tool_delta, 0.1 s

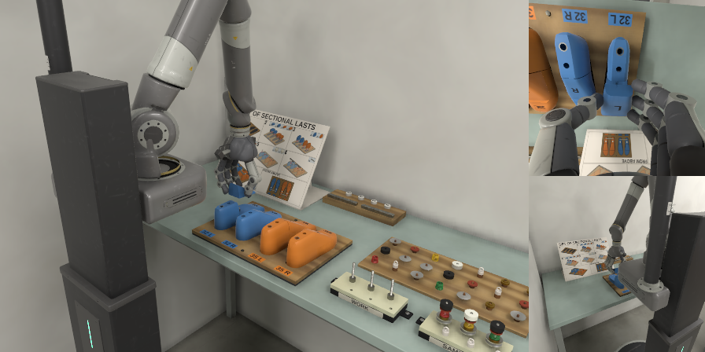R -72 588 1324, -1 100 2, -76 -2 65, 46, tips 0 -34 175, 30 32 178, 0 35 178, -30 31 177. Base. Camera 709, 0 38 92, 100 -1 0

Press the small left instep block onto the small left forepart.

R499499505500500500485t500527491i500485496m500481495r500487497 B500500500
